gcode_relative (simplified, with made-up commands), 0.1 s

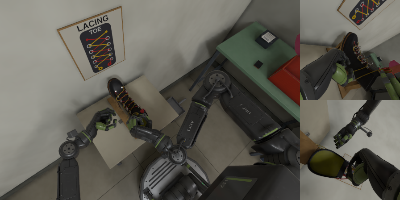R 473 23 222, 90 -41 -14, 41 91 3, 0, tips 18 37 106, 19 52 108, 7 43 68, -10 42 61, -22 40 55. L 529 86 145, -40 -90 -17, -91 38 18, 5, tips 17 -32 106, 18 -62 108, 6 -43 74, -10 -40 66, -21 -39 59. Base. Camera 314 154 800, 27 -34 -90, -62 -78 11

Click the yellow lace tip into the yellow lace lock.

T1 G91 G1 X0.2 Y0.2 Z-0.6 A0.1 B2.9 C-0.1 S0.0
T2 G91 G1 X0.0 Y0.0 Z0.0 A0.0 B0.0 C0.0 S5.4
